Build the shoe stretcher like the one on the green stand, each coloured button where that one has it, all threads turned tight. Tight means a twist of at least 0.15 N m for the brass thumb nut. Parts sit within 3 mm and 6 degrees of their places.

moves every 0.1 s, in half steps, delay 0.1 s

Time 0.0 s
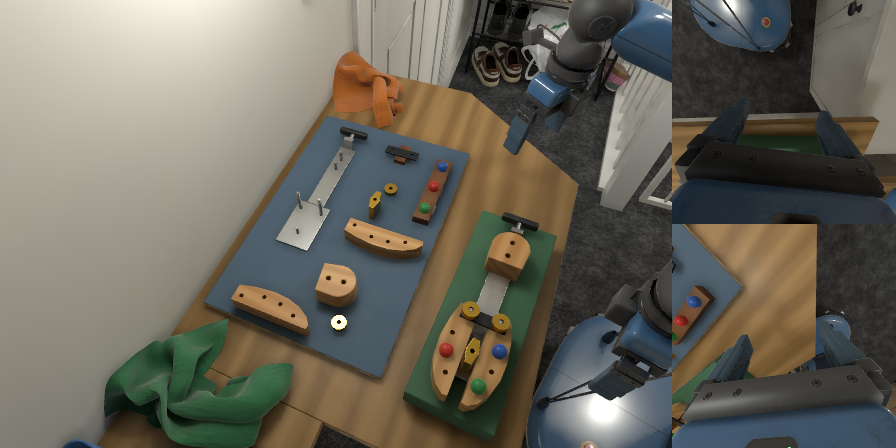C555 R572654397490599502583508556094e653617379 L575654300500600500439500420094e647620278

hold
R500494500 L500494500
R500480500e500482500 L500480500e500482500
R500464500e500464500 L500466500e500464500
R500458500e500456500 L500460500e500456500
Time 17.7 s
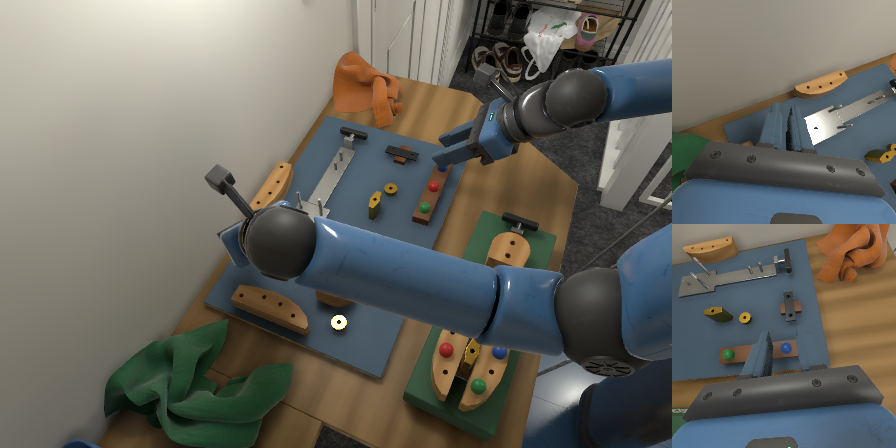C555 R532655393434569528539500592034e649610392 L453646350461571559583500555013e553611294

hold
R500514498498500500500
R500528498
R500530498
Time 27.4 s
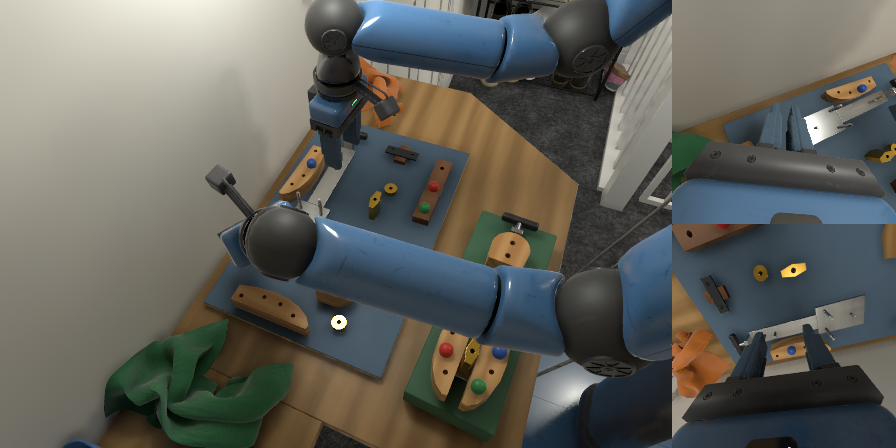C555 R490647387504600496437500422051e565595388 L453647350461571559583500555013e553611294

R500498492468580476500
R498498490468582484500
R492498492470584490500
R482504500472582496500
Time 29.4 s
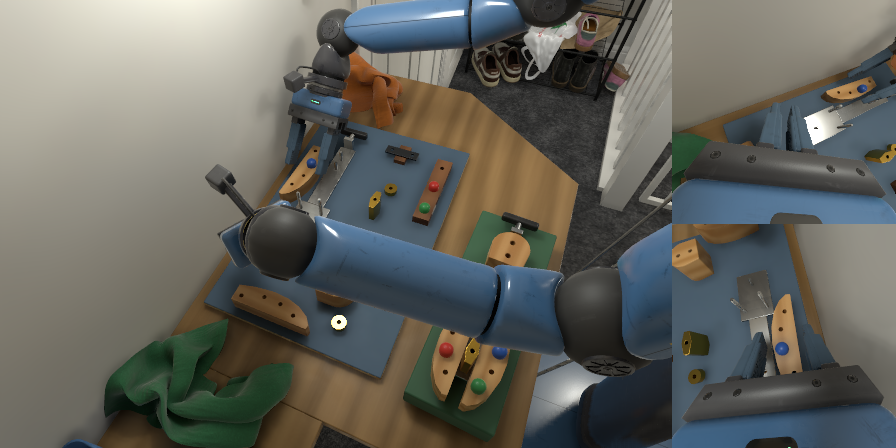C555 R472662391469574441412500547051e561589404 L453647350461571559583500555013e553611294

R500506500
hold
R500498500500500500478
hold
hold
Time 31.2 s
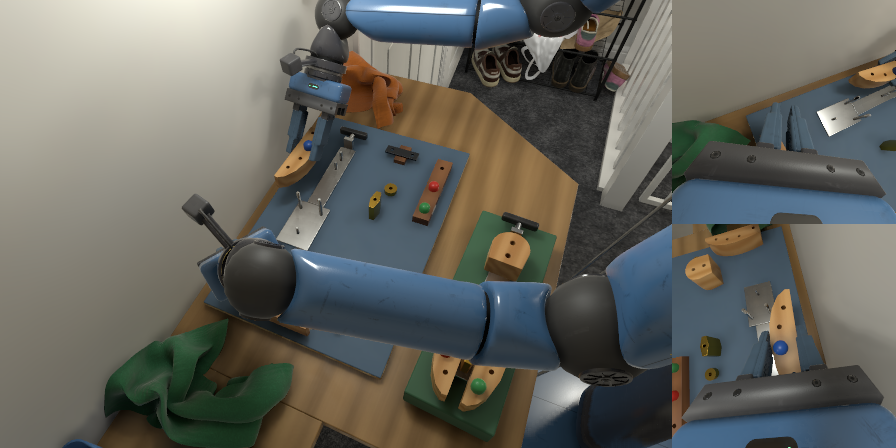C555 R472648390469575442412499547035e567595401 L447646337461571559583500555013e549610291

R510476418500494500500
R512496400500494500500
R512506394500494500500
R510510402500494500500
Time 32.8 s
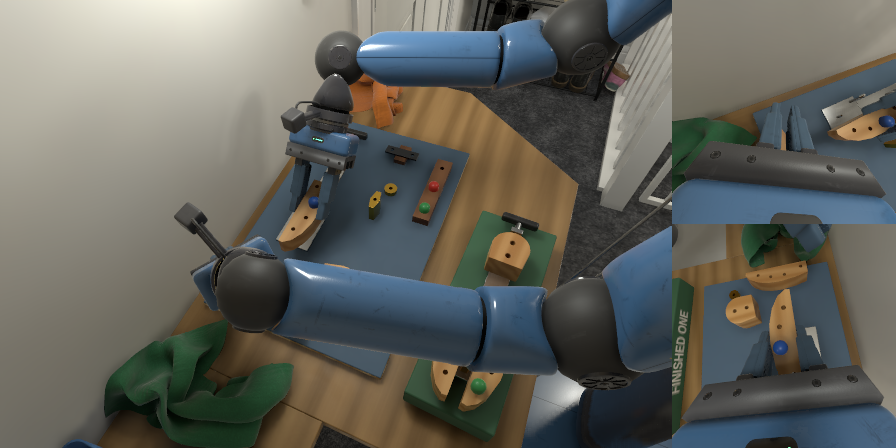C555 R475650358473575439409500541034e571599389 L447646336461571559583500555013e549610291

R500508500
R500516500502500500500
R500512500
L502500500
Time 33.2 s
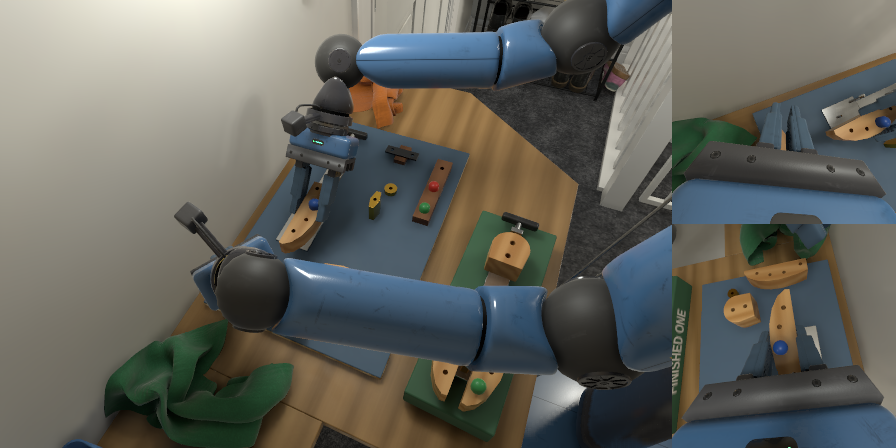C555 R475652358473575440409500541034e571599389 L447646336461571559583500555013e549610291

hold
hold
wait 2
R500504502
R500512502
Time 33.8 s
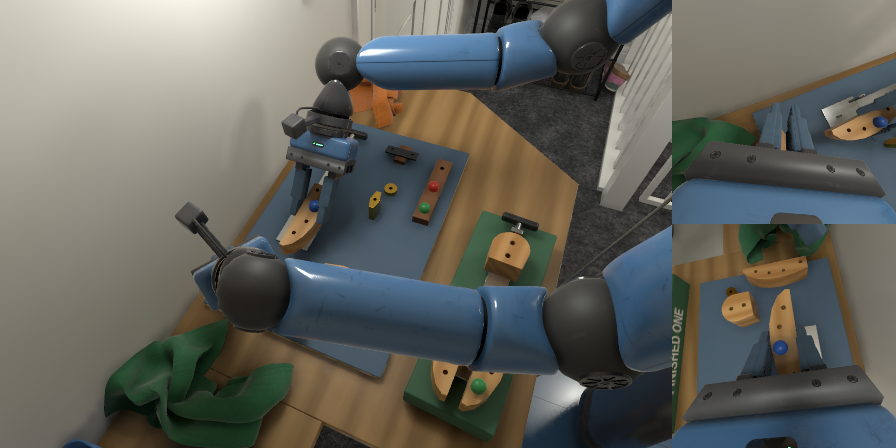C555 R475652358473575440409500541034e570599389 L447646336461571559583500555013e549610291

R500514502498498502500
R500512500
R500506500
hold
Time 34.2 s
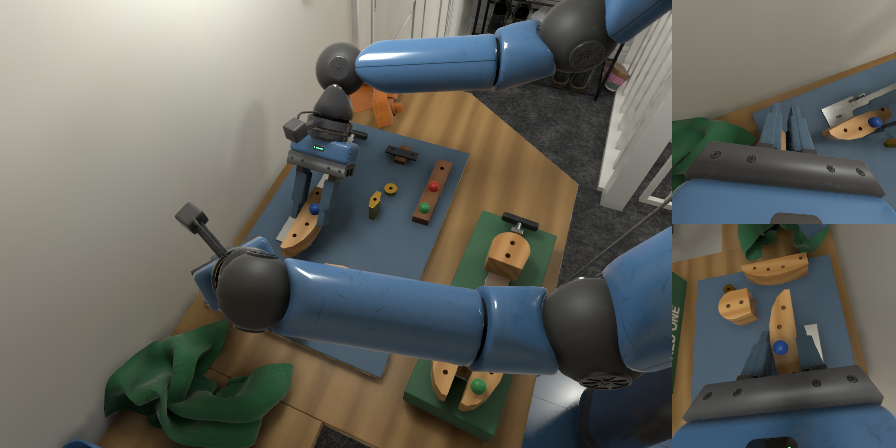C555 R475655358473575439408499540034e570598389 L447646336461571559583500555013e549610291

hold
hold
R500502500
R500498502
hold
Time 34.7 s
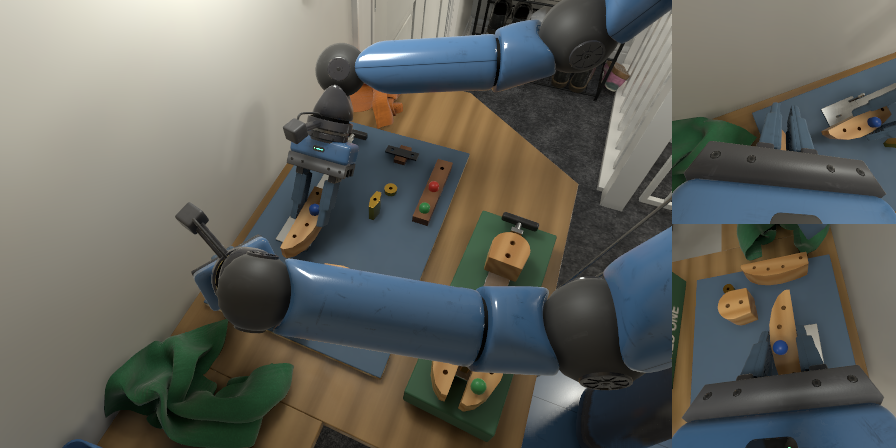C555 R475655358473575439408500540034e570598389 L447646336461571559583500555013e549610291

hold
R500500500
hold
R500498498
R502498498
hold
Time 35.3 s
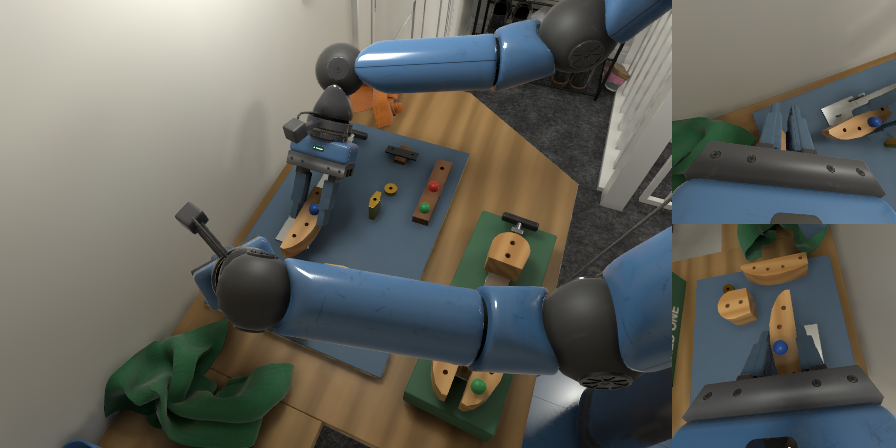C555 R475655358473575439408499540034e570598389 L447646336461571559583500555013e549610291

R504500500
hold
R502500502
R500498504
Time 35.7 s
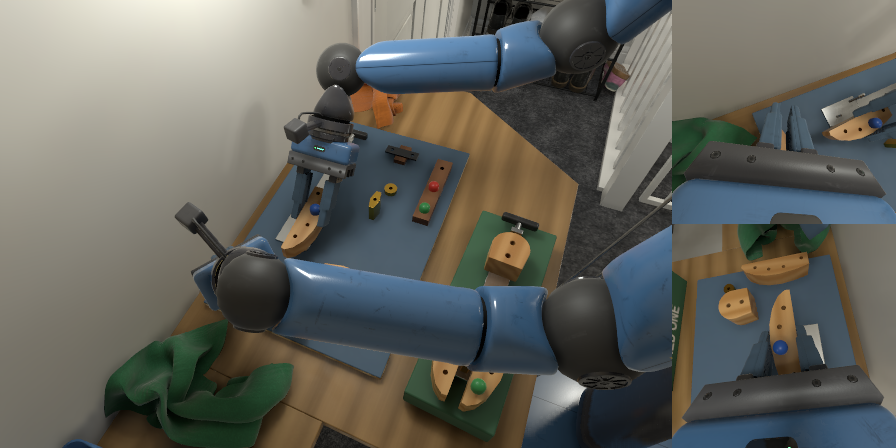C555 R475655358473575439408499540034e570599389 L447646336461571559583500555013e549610291

hold
R498500502
R498500500
hold
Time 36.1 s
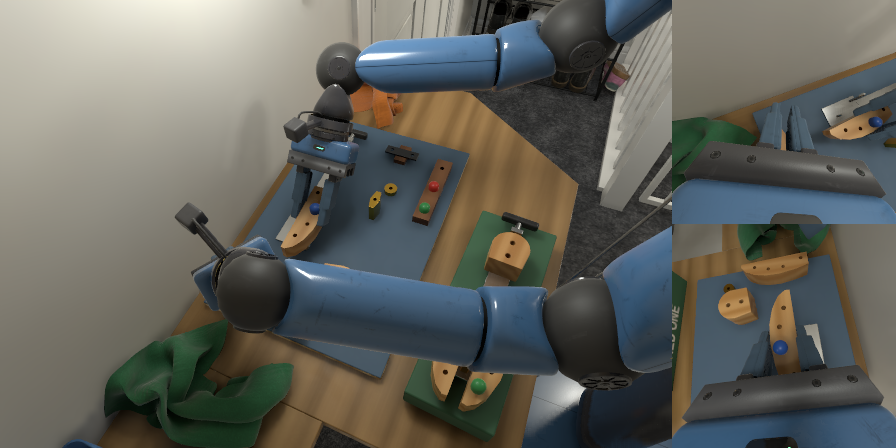C555 R475655359473575439408500540034e570598389 L447646336461571559583500555013e549610291

R500502498
hold
R502504498
hold
hold
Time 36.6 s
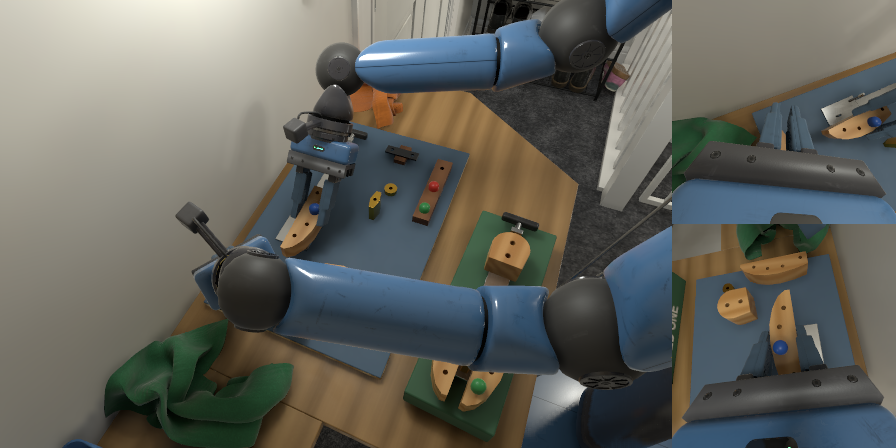C555 R475655359473575439408499540034e570598389 L447646336461571559583500555013e549610291

R500502500
R500498500
hold
R498500500
R498500500
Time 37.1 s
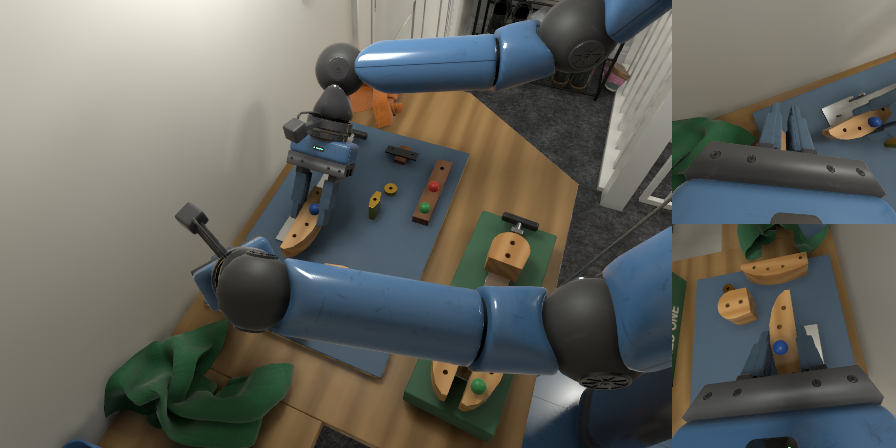C555 R475655359473575439408500540034e570598389 L447646336461571559583500555013e549610291

R498500498
R500500496
R502500496
R504498498
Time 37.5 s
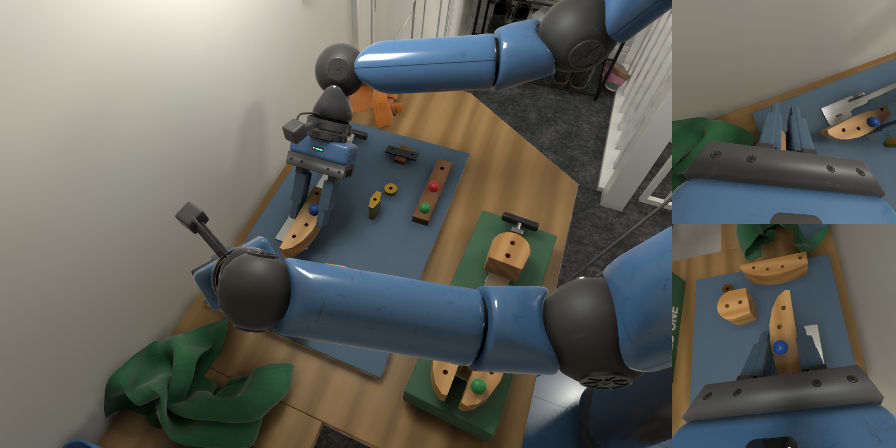C555 R475655358473575439408499540034e570598389 L447646336461571559583500555013e549610291

R506498500
hold
R502500504
hold
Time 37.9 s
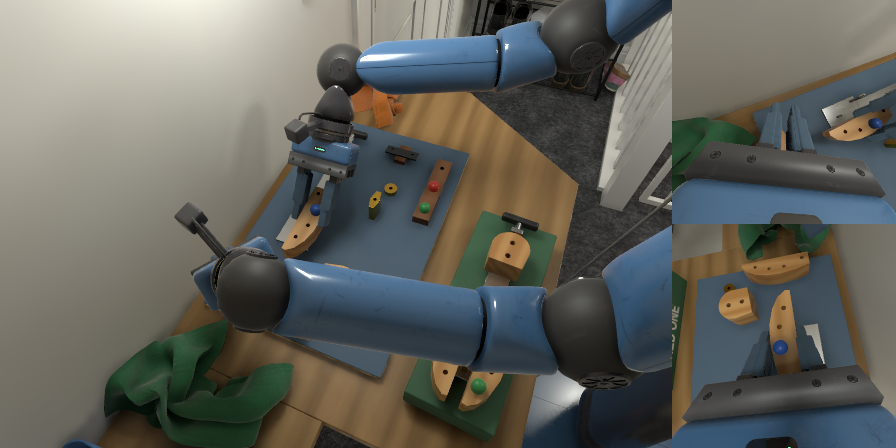C555 R476655358473575439408499540034e570599389 L447646336461571559583500555013e549610291

R498498504
R496498502
R496500502
R498500498
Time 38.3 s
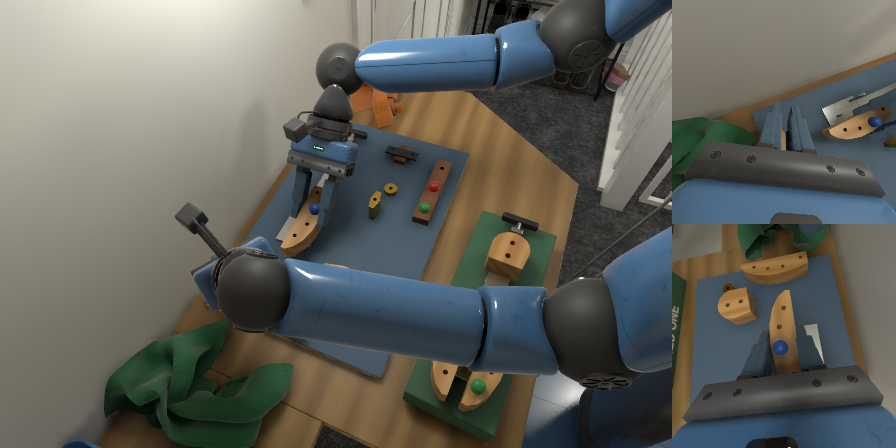C555 R475655359473575439408500540034e570598389 L447646336461571559583500555013e549610291

R502502498
hold
R502502500
hold
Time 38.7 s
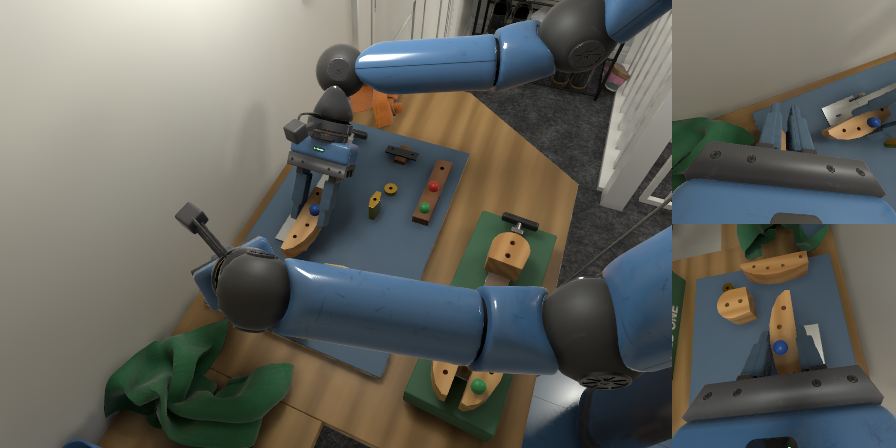C555 R475655359473575439408499540034e570598389 L447646336461571559583500555013e549610291

hold
hold
R500512500
R500526500
R500530500
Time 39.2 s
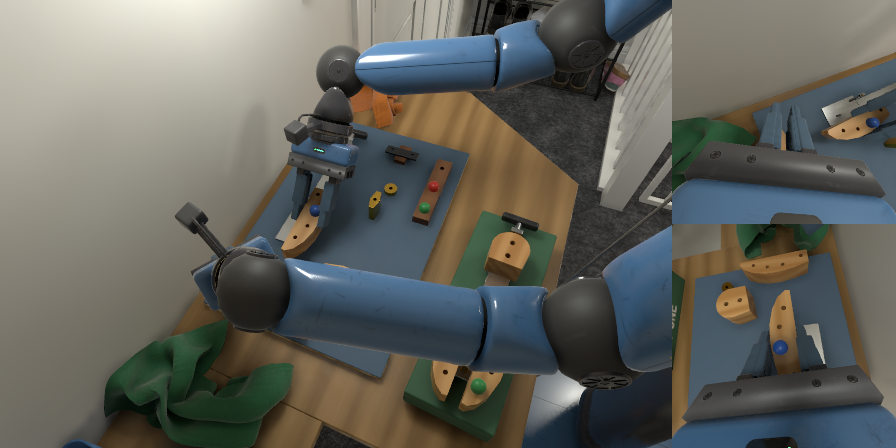C555 R475658359473575439408499540034e569598389 L447646336461571559583500555013e549610291

R500528500500500500510
R500516498500502500506
hold
hold
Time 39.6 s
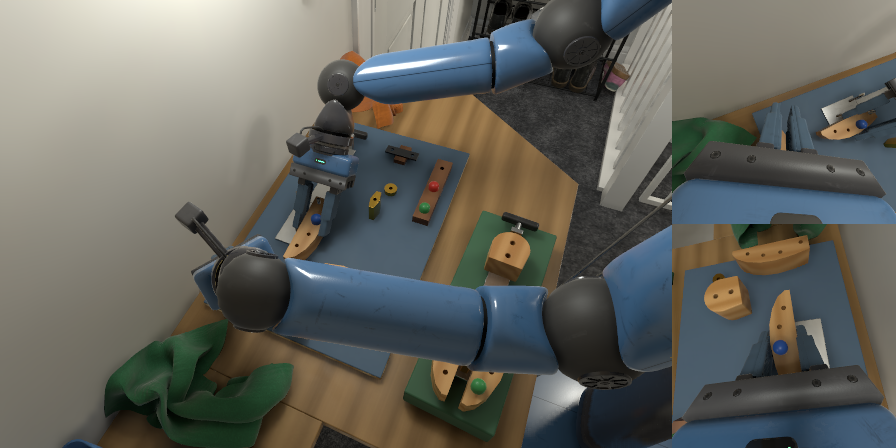C555 R475662358473574439409499540044e568597389 L447646336461571559583500555013e549610291

hold
hold
hold
hold
R502478500 L510506492504484504539
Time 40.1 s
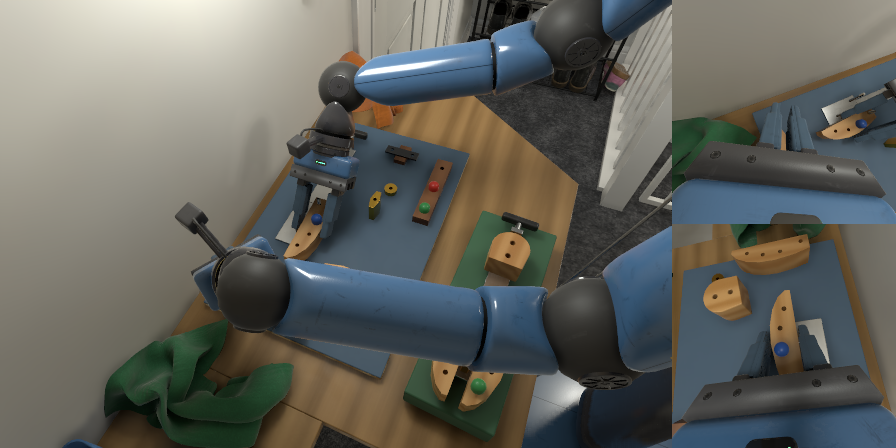C555 R475662358473575439409499540040e568597389 L447646336461571559583500555013e549610291

R502450502500496502511 L520516484508464508500
R508424506500486514500 L530524476510448510500
R516408512500474528500 L536524470512440514500
R526414522500460542500 L536522472510446514500
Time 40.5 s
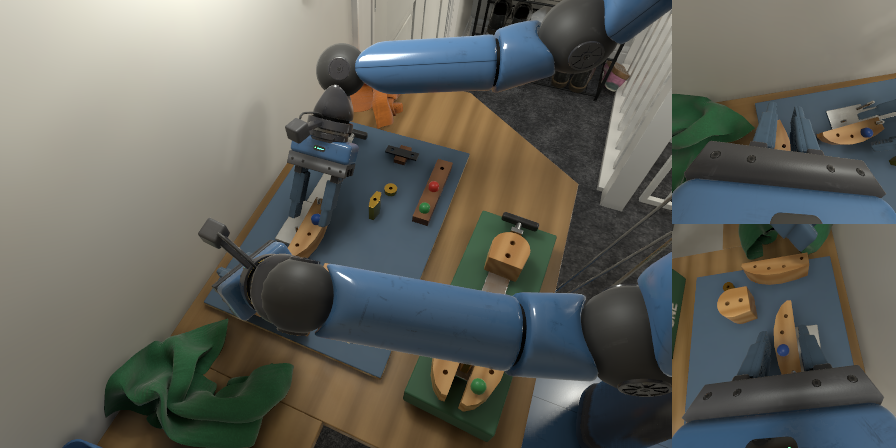C555 R476650359472573437406493534045e573601390 L451651332441565548563500577037e568614289

R532428530500452552500 L528516478506458512500
R532442532502452558500 L512510488504476506500
R532450532502454560500 L502504496
R532454532504456562500
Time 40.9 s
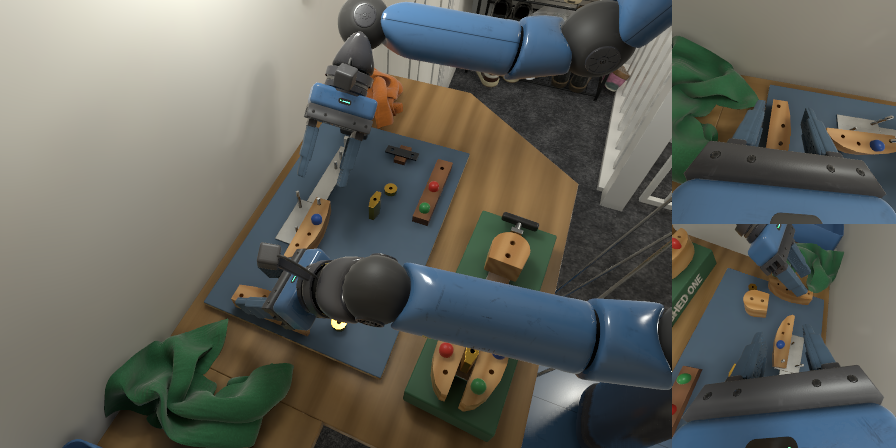C555 R483634366467562428411454501051e582605394 L457653328426558534541500591052e577614288

R534454530504458564500
R538456528506460564500
R540456526506464566500
R540458526508468568500
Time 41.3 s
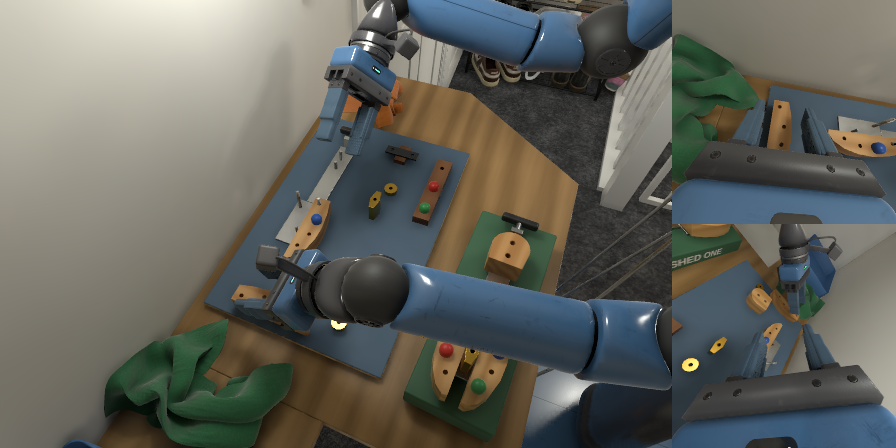C555 R491625372464548420447419475051e589608396 L456654328426559534541500591052e577614288

R540458524508470570500
R538458524510472570500
R538460522510474568500
R532468516508480556500
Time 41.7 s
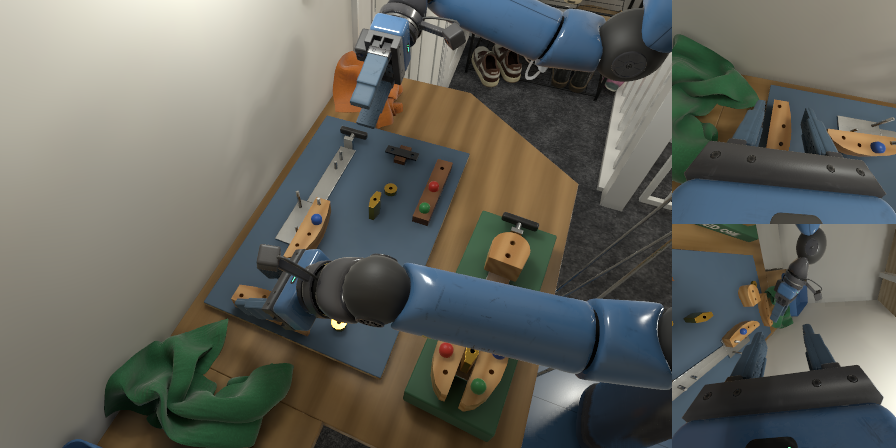C555 R500615378460534415502407462051e596610397 L456653328426559534541500591052e577614288

R522478510506488540500
R512488506504494520500
R504496502502498506500 L500500500
hold
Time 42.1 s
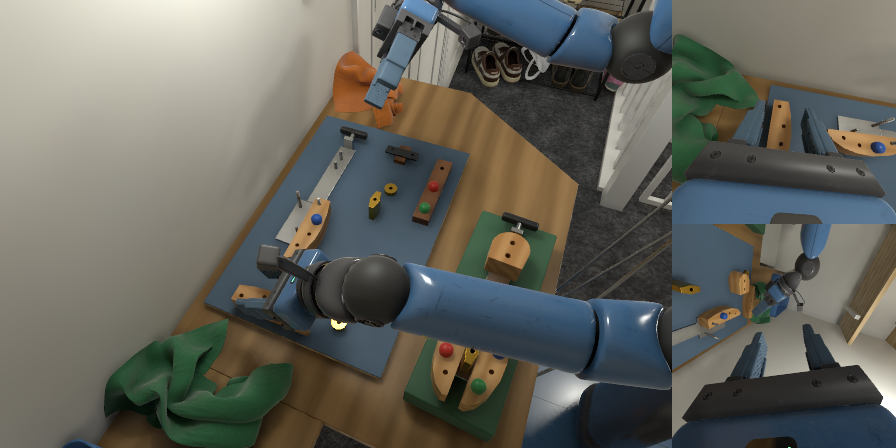C555 R504611380459527413528413460051e599611397 L456653328426559534541500591052e577614288

hold
hold
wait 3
L500500502
hold
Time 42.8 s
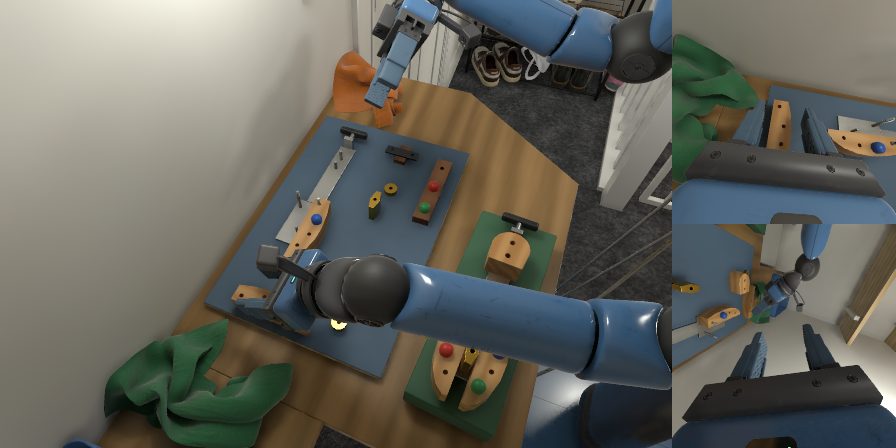C555 R504611380459527413528413460051e599611397 L456654328426559534541500591052e577614288

hold
hold
L502514498
L502532498
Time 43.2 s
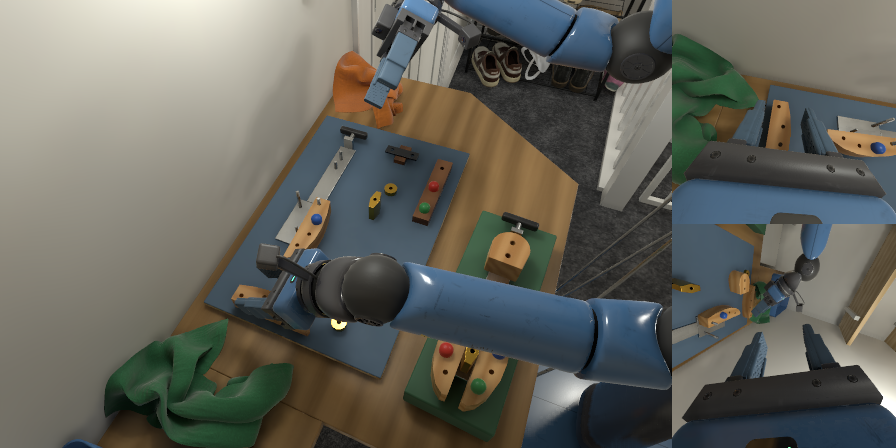C555 R504611380459527413528413460051e599611397 L456655328426559534541500591052e577614288

L502536498
L500530500
L500518500
hold
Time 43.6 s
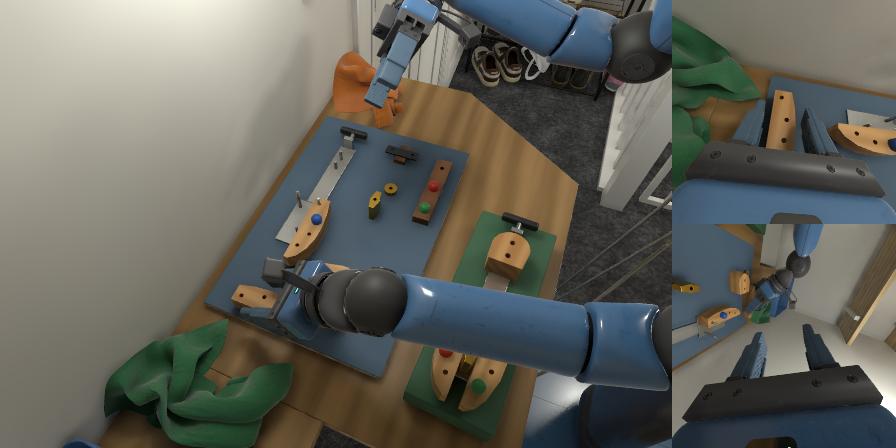C555 R504611380459527413528413460051e599611397 L457662328426559534541500591052e576614288

hold
L502498500498500500477
hold
hold
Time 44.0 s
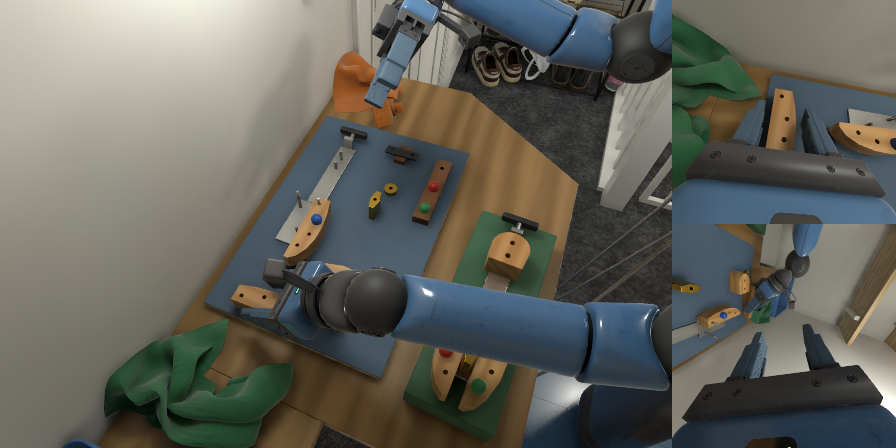C555 R504611380459527413528413460051e599611397 L457661328426559533541501591052e576614288

hold
hold
hold
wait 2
L500476500
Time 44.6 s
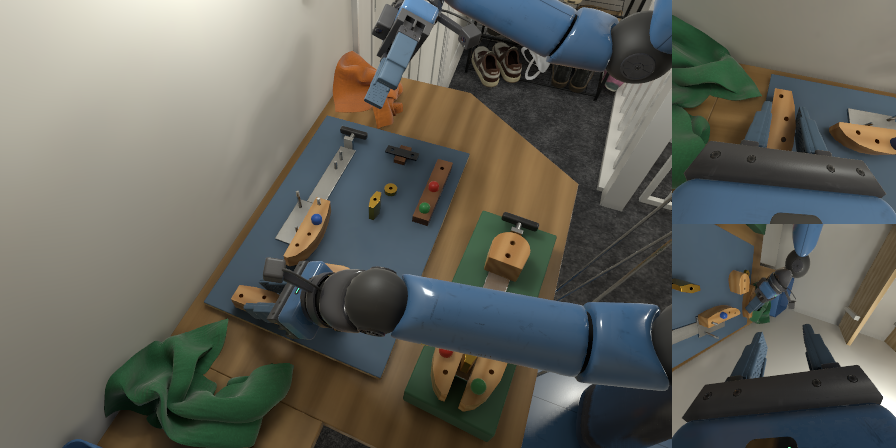C555 R504611380459527413528413460051e599611397 L457661328426559533541501591035e576614288

L500450500
L500424500
L502412502502500500500
L518442520508506486500
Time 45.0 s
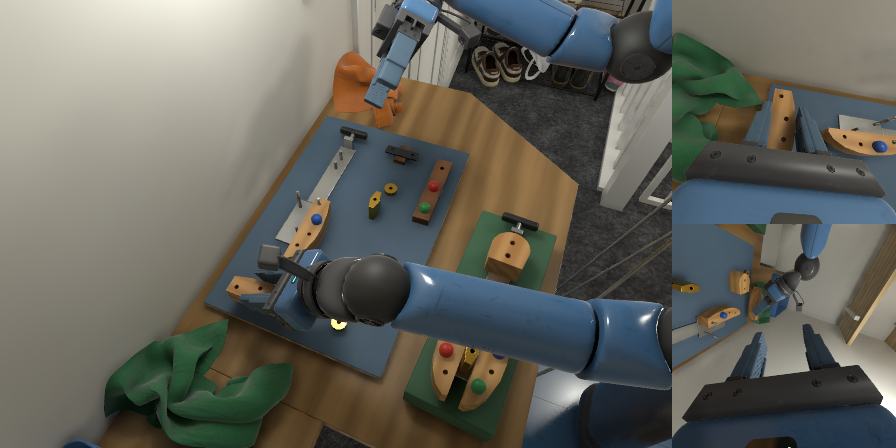C555 R504611380459527413528413460051e599611397 L457649328426559533541500591035e577614288

L534484544516514468500
L546510572528522458500
L554514594542528456500
L562502602550532456500
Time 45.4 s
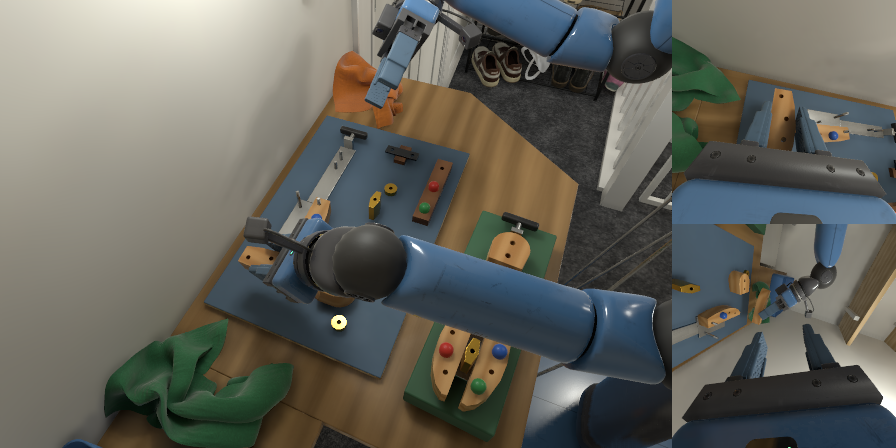C555 R504611380459527413528413460051e599611397 L465646340447568551549475584035e572614289

L564480602554534458500
L564456592556536462500
L560438582558536464500
L554422566560536466500
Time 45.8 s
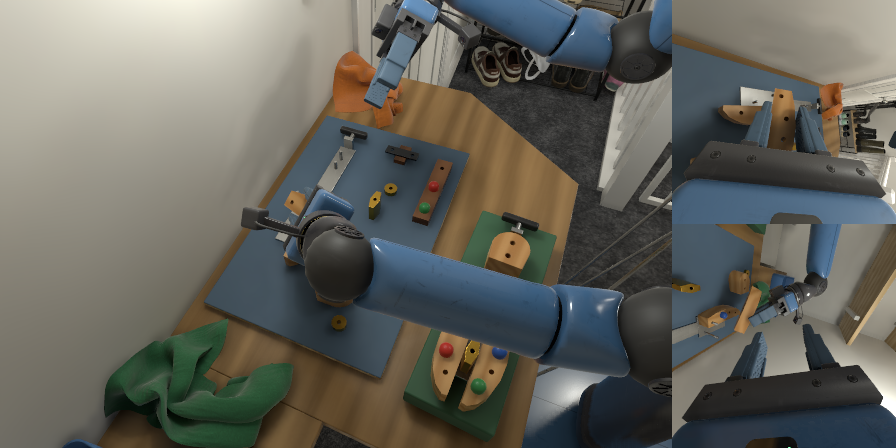C555 R504611380459527413528413460051e599611397 L479640361484550585552431551035e565613291

L546410550564534470500
L536402532566532474500
L528398514568530476500
L514404492568528478500
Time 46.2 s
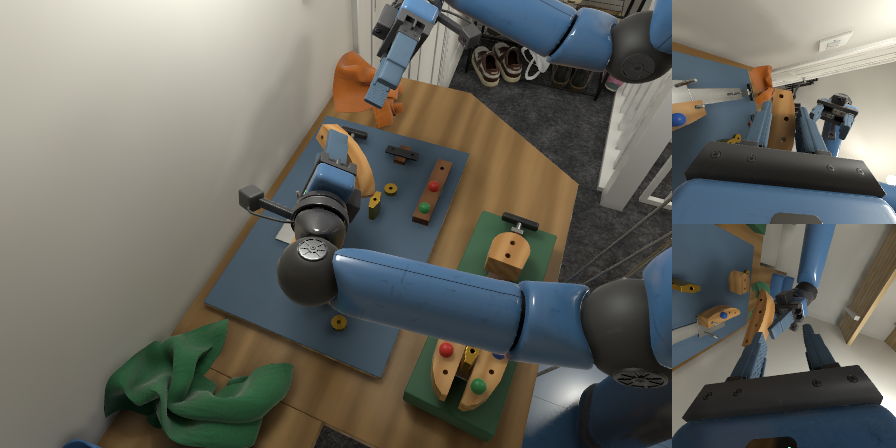C555 R504611380459527413528413460051e599611397 L488620371514506599541409499035e556612293

L502426478564522482500
L496478482542512488500
L498524494
L502526500
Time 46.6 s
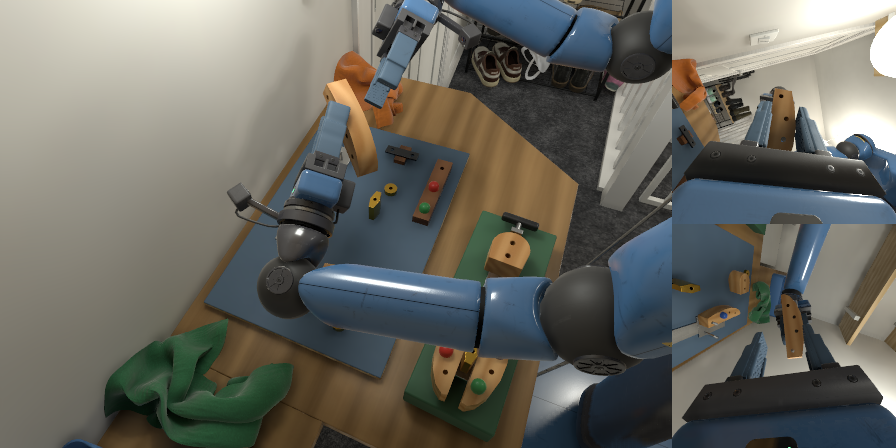C555 R504611380459527413528413460051e599611397 L489610367526467591528413460035e549609295

hold
L502500500500502500500
hold
hold
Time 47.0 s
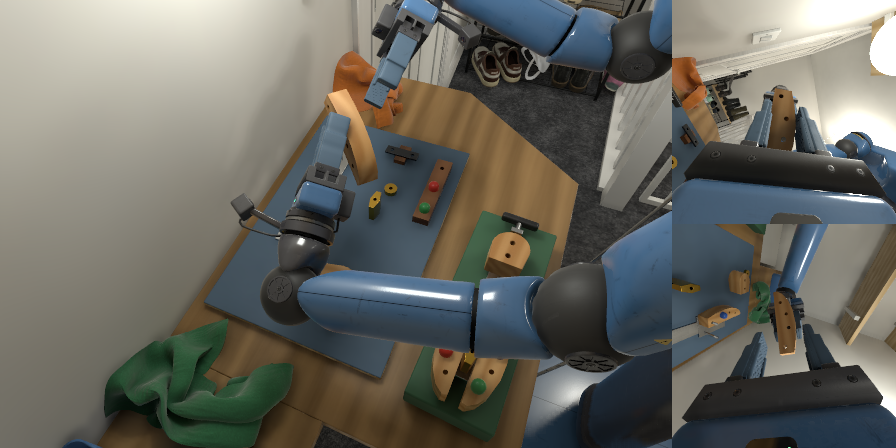C555 R504611380459527413528413460051e599611397 L489612367526467591527413460035e548609295

hold
hold
R492504480
R484510460
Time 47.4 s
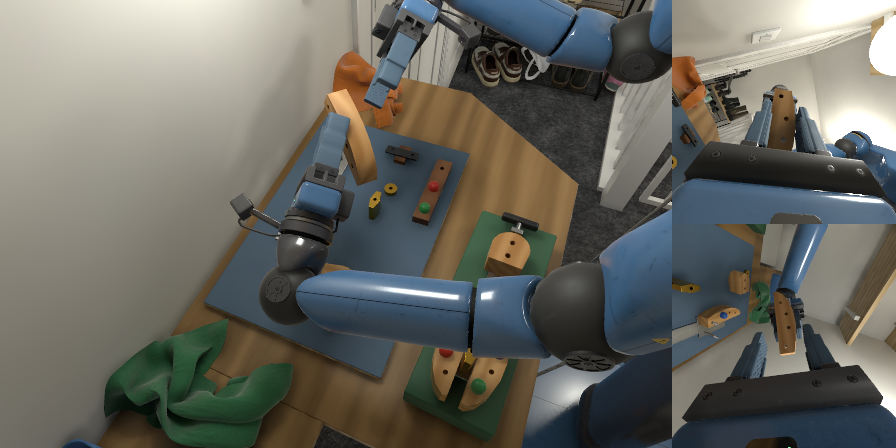C555 R504611380459527413528413460051e598611397 L489612367526467591527412460035e548609295

R480512454
R480512454500500498500
R480512454
R482510458
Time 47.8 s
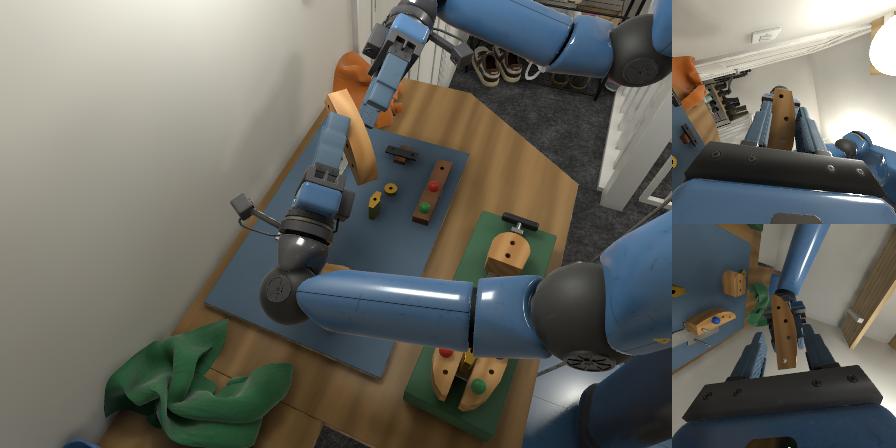C555 R499614369460528413527413460051e597611394 L489612367526467591527412460035e548609295

R490506476
R498502494
hold
R500498500500500500478
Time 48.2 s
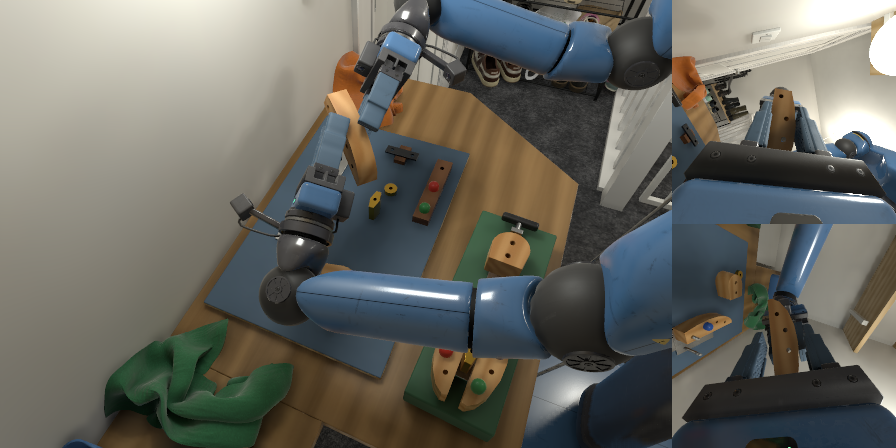C555 R497615365460528413527413460051e597611393 L489612367526467591527412460035e548609295

hold
hold
hold
hold
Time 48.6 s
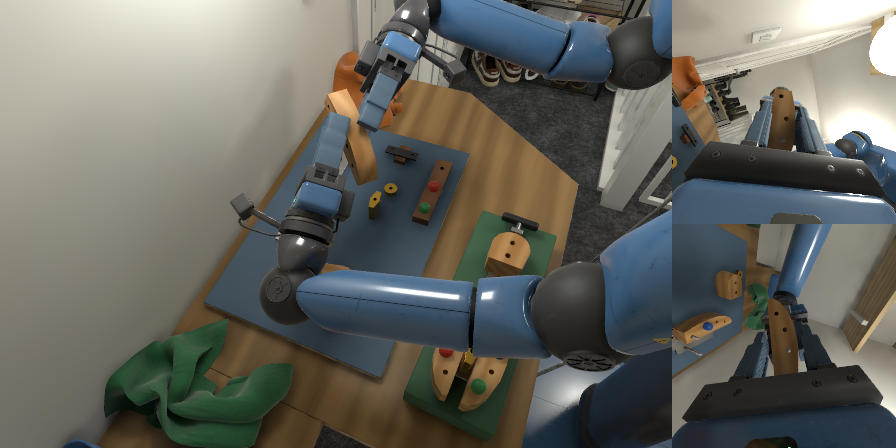C555 R497615365460528413527413460035e597611394 L489612367526467591527413460035e548609295

hold
hold
hold
L500500500500500500517
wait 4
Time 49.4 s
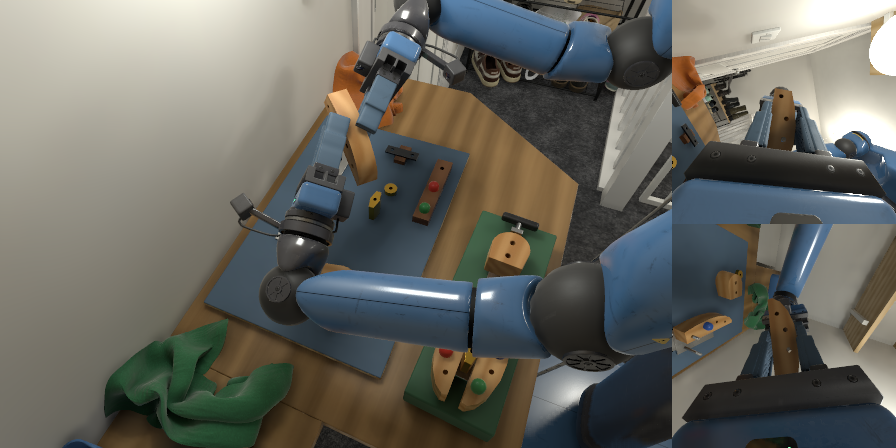C555 R497615365460528413527413460035e597611393 L489612367526466590527413460043e548609295

hold
L496502488
L490510468
L486518450
